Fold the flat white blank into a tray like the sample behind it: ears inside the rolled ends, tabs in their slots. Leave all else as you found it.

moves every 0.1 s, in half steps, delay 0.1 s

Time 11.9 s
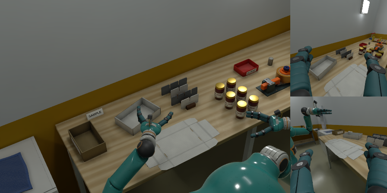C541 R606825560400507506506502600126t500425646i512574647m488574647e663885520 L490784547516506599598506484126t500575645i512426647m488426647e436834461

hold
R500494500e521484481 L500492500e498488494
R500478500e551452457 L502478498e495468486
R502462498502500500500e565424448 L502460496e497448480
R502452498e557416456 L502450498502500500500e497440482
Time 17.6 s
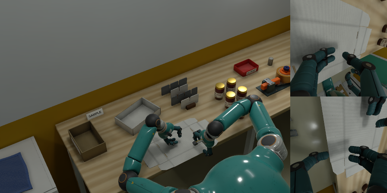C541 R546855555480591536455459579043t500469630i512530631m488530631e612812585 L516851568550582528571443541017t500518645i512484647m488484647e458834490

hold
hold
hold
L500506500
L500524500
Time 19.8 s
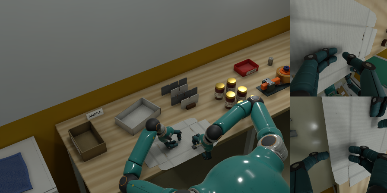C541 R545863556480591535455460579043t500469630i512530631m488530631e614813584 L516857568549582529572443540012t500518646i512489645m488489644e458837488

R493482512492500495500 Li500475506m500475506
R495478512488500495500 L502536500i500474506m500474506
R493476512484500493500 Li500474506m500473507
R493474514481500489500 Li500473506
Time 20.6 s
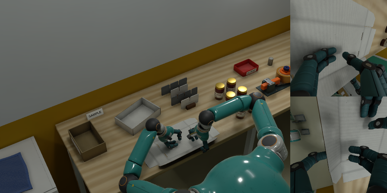C541 R542856560491598516451481585046t500467630i512530631m488530631e614808585 L516856568550581530571442540015t500518646i512486646m488486645e458837488

R482484531490500495500 Li500470505m500470506
R482488535 L500538500
R480494535 Li500470505m500469505
R480502535
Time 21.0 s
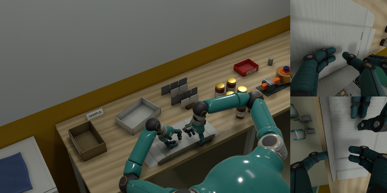C541 R539852566495599509450490586044t500469630i512530631m488530631e612806585 L516856569550581530571442539016t500518646i512485646m488485646e458837488

R480510535 L498538498i500470504
R482516531 Lm500470505
R486518527 Li500470504m500470505
R491516519
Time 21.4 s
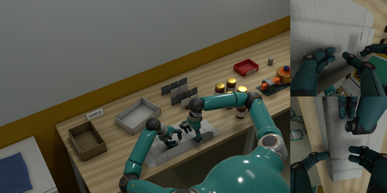C541 R536853572495599509450490586044t500469629i512530631m488530631e610807585 L516856569550581530571442539017t500518646i512484647m488484647e458837488

R491508519e498496500 L498538498m500470504
R484492531498500500500e492488501
R471482550494500498500 Lm500470504
R459486571486500493500
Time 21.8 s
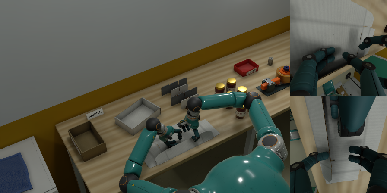C541 R533854577495600508451490586043t500470629i512530631m488530631e609806585 L517856569550581530571442539018t500518646i512483647m488483647e458837488

R451496583481500489500
R451502583481500489500t500499501 L496538498
R459512573483500491500t500498501
R469526554490500493500
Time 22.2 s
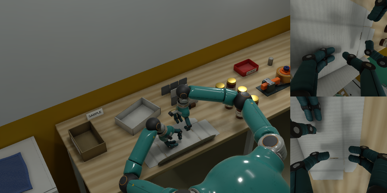C541 R524852592502600496451504587042t500471629i512530631m488530631e596805583 L517856569550581530571442539018t500518646i512483647m488483647e458837489

R480536535496500496500 Li500472504
R487536523
R493528512
R496516506
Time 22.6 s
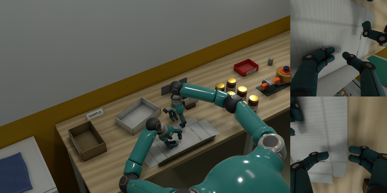C541 R520857600505599490451511586044t500469629i512530631m488530631e586807580 L517856569550581530571442539018t500518646i512482647m488483647e458837489

hold
Li500473504
Lm500472504
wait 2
R496504504
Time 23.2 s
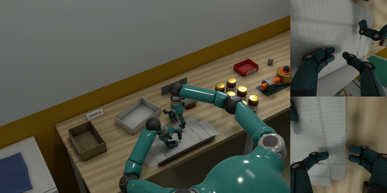C541 R519859600505599491451511586044t500469629i512530631m488530631e586808580 L517856569550581530571442539018t500518646i512482647m488483647e458837489

R496504506
R496504504 Li500474504
hold
hold
hold
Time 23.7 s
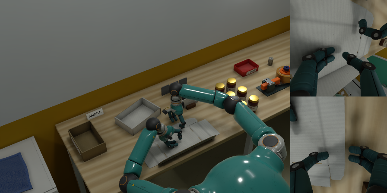C541 R519859601505599491451510586044t500469629i512530631m488530631e586808580 L517856569550581530571442539018t500518646i512482647m488483647e458837489

R498506502
R498510502 Lm500473504
R498512502
R498512502
R498514504 Li500475504
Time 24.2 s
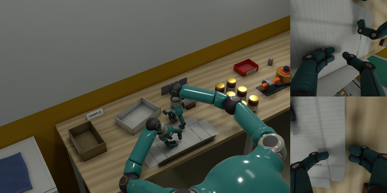C541 R519861601505599491451511586044t500469629i512530631m488530631e586809580 L517856569550581530571442539018t500518646i512482647m488483647e458837489

R498514504
R500512502
R498502502
hold
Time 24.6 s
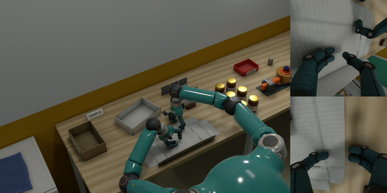C541 R519862601505599491451510586043t500469629i512530630m488530630e586810580 L517856569550581530571442539018t500518646i512482647m488483647e458837489

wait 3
Li500476504m500474504
R500502502
R502502498
R504504494
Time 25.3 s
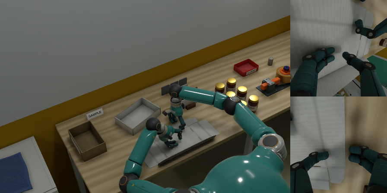C541 R519862601505599491451510586044t500469629i512530631m488530631e586809580 L517856569550581530571442539018t500518646i512483647m488483647e458837489

R505504492
R505502492
R504502494
R504502494
